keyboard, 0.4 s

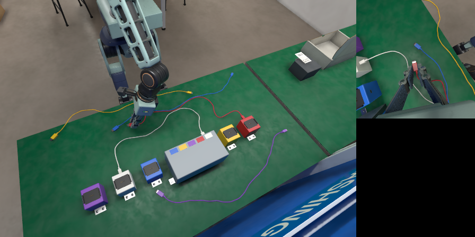R -150 688 382, -36 93 -7, -22 -1 98, 14. Base. Camera 764, 4 86 51, 100 -5 0

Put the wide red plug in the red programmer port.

> d37 r3 w6 q16 x14
